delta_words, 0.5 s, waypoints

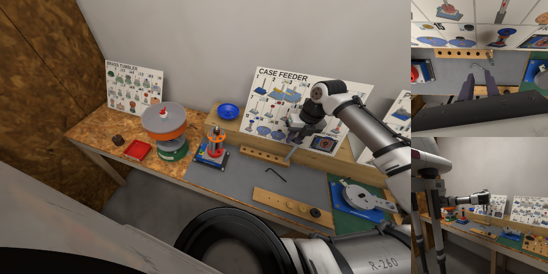R 355 473 379, 0 100 0, 99 0 -11, 24. Base. Camera 668, 0 77 64, 100 0 0

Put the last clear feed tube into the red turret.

R right 36 down 10 near 2 tipaway 0 B500500500
